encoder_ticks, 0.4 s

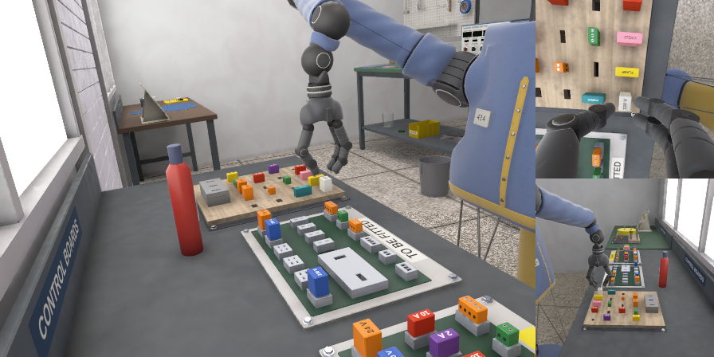R joints 133 35 -115 131 -69 27 -1, 562 -133 1025, 0 0 -100, -100 -6 0, 29, tips 0 -27 177, 15 25 178, -15 25 178. Torso joints 576. Base. Camera 932 837 1330, -21 -93 -30, -96 25 -11
3560,2450,743,3535,1265,2354,2039,29,0,-27,177,15,25,178,-15,25,178,576,0,0,2048

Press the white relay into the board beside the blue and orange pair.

3558,2450,741,3537,1264,2349,2036,29,0,-27,177,15,24,178,-15,24,178,576,0,0,2048
